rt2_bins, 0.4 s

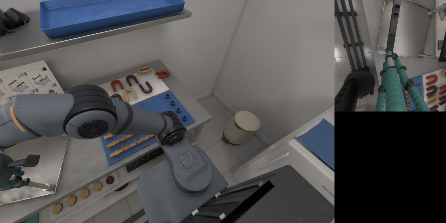R 305 503 199, 24 27 -93, 76 55 36, 24. Base. Camera 4 133 668, 51 -30 -81, -50 -87 0

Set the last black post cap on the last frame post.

0 127 152 123 120 115 142 225 128 128 128
